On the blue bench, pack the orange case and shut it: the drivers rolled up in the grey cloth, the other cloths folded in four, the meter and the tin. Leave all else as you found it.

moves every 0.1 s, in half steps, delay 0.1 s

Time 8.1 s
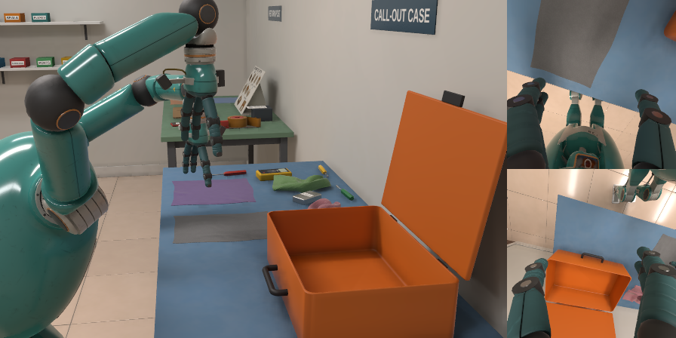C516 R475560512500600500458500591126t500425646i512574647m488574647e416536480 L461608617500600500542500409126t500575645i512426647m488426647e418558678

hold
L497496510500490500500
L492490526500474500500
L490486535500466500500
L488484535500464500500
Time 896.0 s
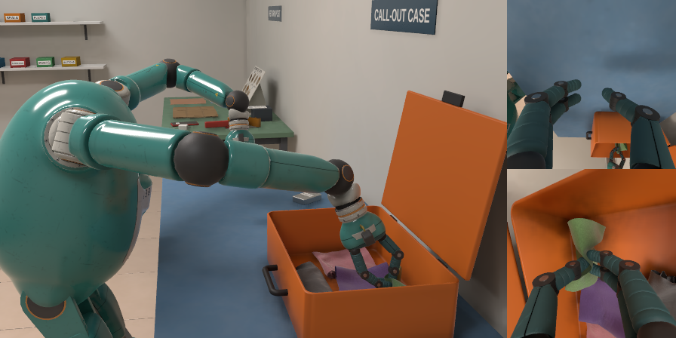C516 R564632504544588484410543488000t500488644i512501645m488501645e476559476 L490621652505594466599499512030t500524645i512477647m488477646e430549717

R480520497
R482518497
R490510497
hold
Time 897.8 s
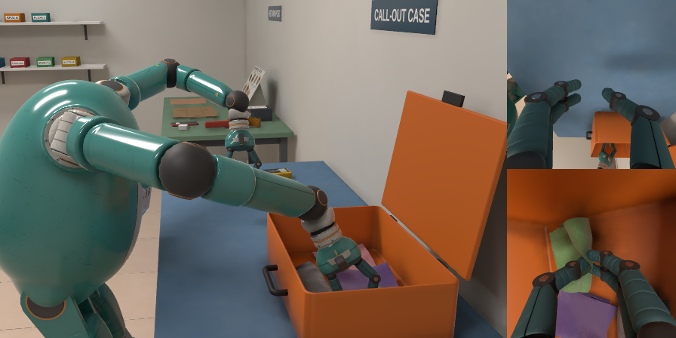C516 R553643501547586481412546488000t500488644i512501645m488501645e471563470 L490621652505594466599499512030t500524645i512477647m488477646e430549717

R490512497500502498500
hold
hold
hold
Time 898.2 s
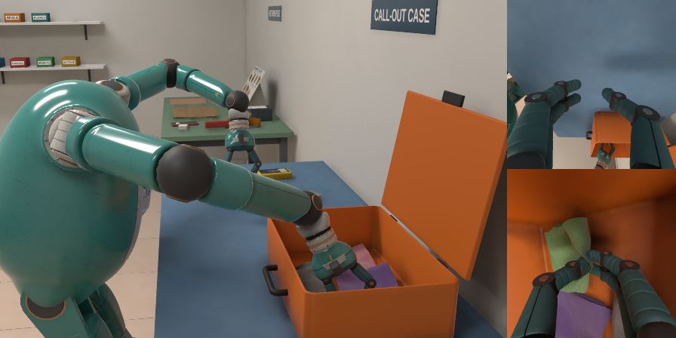C516 R551645501548585480412547489000t500488644i512501645m488501645e470563469 L490621652505594466599499512030t500524645i512477647m488477646e430549717

R498500500t500516492i500489494m500489494
R496500500t500509496i500498498m500498498
R494500500t500497500i500512501m500512501
R492500498t500490501i500519502m500519502
R490498497t500488502i500520502m500520502
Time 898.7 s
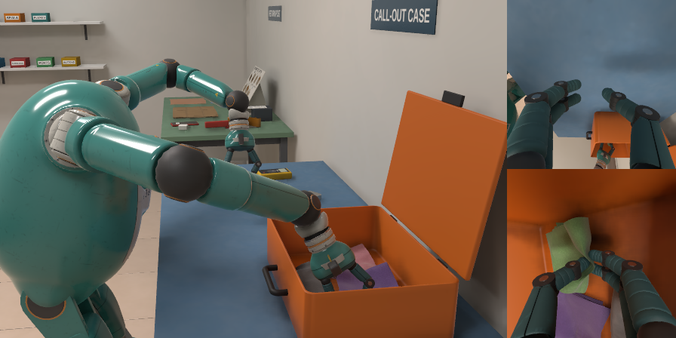C516 R550645501548585480412547489001t500488644i512506645m488506645e470563469 L490621652505594466599499512030t500524645i512477647m488477646e430549717

R490498499i500513501m500513501
R492498500t500497501i500505501m500505501
R492498500
R492498500i500499500m500499500
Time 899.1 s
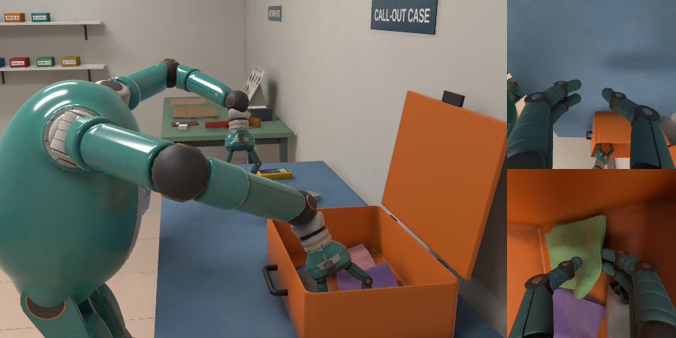C516 R548645500548585480412547489027t500478646i512522647m488522647e468563468 L490621652505594466599499512030t500524645i512477647m488477646e430549717

R492498500
R492498498
R492498498
R494496500
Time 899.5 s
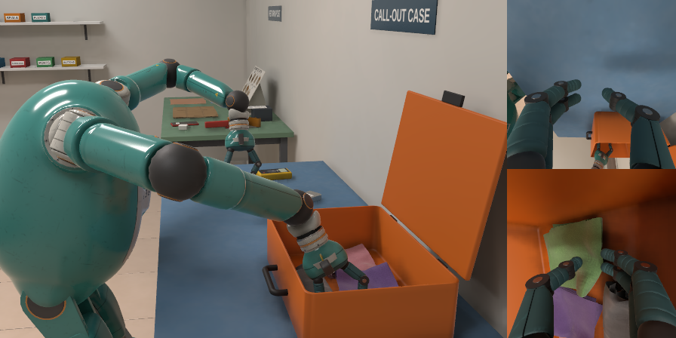C516 R546644500548585480412547489026t500478646i512521647m488521647e467562467 L490621652505594466599499512030t500524645i512477647m488477646e430549717

R496494500
R498496500
hold
hold
R502488500500498504500e506486504
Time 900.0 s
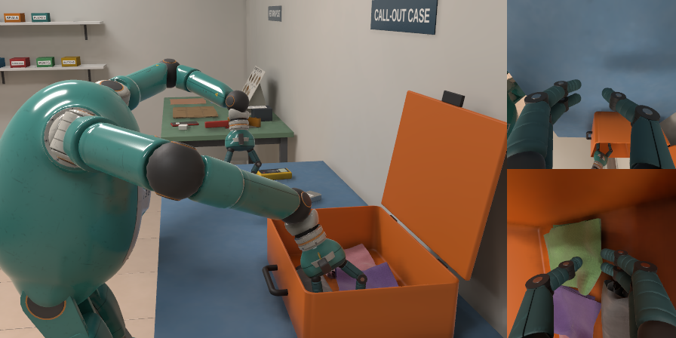C516 R546644500548585480412547489026t500478646i512521647m488521647e467561466 L490621652505594466599499512030t500524645i512477647m488477646e430549717

R504478502501498510500
R506474502503498512500
R506474502503498512500
R504474502501498514500
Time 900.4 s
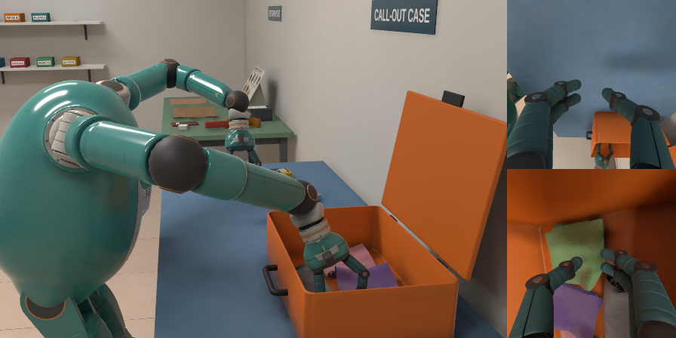C516 R546640500543588482410542488026t500478646i512521647m488521647e468558467 L490621652505594466599499512030t500524645i512477647m488477646e430549717

R506472502503498514500
R518458507505498514500
R525442512507496518500
R529434516511496521500
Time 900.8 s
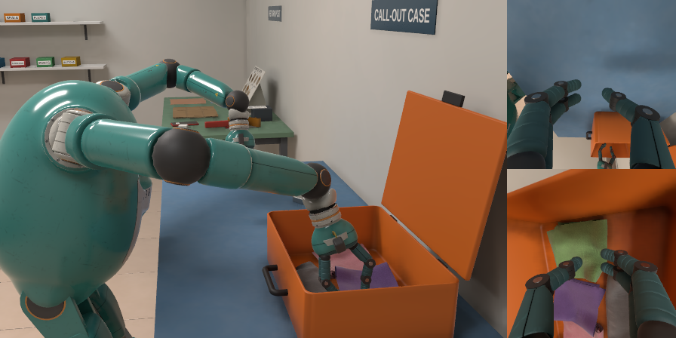C516 R548633501534593484406532488026t500478646i512521647m488521647e470556469 L490621652505594466599499512030t500524645i512477647m488477646e430549717

R531436514511498521500
R531436514509496519500
R527440514509496517500
R516462507505498512500
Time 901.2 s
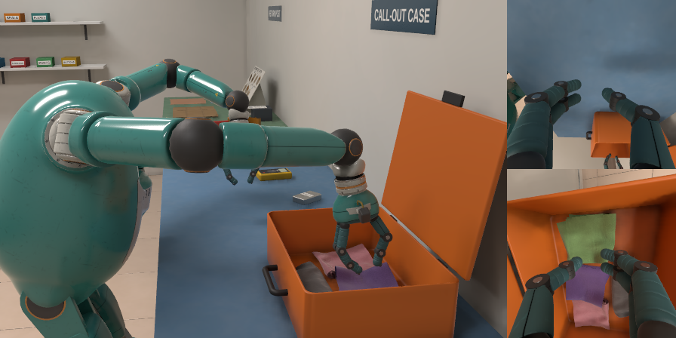C516 R555619504520598492403519487026t500478646i512521647m488521647e476553476 L490621652505594466599499512030t500524645i512477647m488477646e430549717

R506488502
hold
hold
hold
